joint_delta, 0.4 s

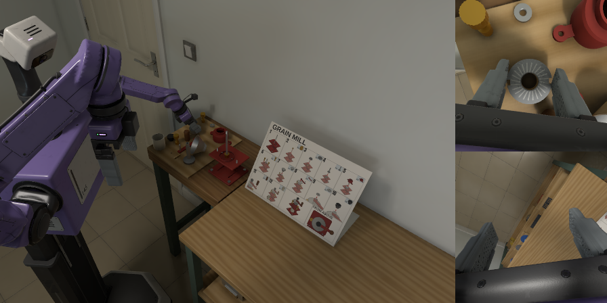R joints 170 39 55 85 39 -162 114, 355 -231 601, 0 0 -100, 0 100 0, 94. L joints 100 119 57 108 53 47 11, 351 625 49, 45 20 -87, 41 -91 0, 57. Torso joints 842. Base. Camera 606 -742 1085, -6 75 -66, 100 7 -1

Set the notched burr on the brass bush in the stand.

R500500500501499500500500 L498461593625382683632491 B500500500
